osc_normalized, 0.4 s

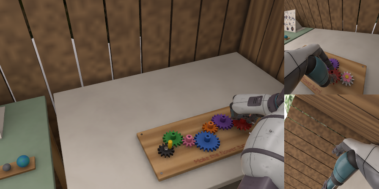R 623 -74 348, 30 95 10, 95 -30 6, 119, tips 21 -14 152, 30 130 154, 6 130 155. L 556 77 75, 31 -22 -92, -55 -84 2, 5, tips 22 -39 153, 25 -73 155, 9 -55 79. Camera 8 508 667, 78 -12 -62, -17 -98 -2

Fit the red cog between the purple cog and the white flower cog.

[0.000, 0.000, 0.000, 0.000, 0.000, 0.000, -1.00, 0.000, 0.000, 0.000, 0.000, 0.000, 0.000, 0.000, 0.000, 0.000, 0.004, 0.001, -0.052, 0.000, 0.000, 0.000, 1.00, 0.000, 0.000, 0.000, 0.000, 0.000, 0.000, 0.000, 0.000, 0.000]
